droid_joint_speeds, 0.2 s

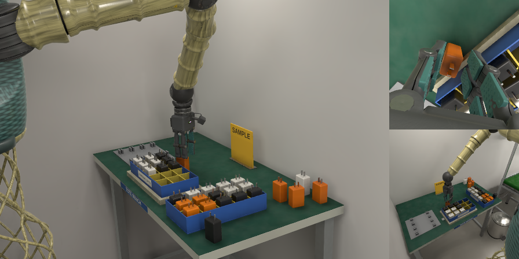R joints 104 34 35 103 -86 -42 -38, 691 -229 89, -1 0 -100, -99 -15 1, 36. Torso joints 845. Base. Camera -500 -1354 674, 71 64 -29, 66 -75 -5

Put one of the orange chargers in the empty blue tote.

[-0.08, -0.04, -0.03, -0.04, -0.13, 0.08, 0.22, 0.68, -0.001, 0.000, 0.000, 0.00]
